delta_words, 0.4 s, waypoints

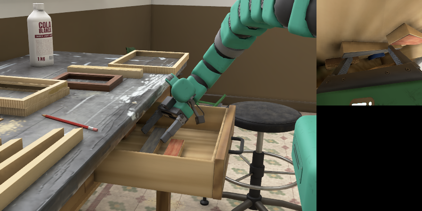R -1 407 1092, -63 64 -44, 50 -9 -86, 106. Camera 432, 1 28 96, 100 -2 0

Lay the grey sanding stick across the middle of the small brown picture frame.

R right 3 down 3 tipaway 2 ccw 2 tipleft 1 close 44
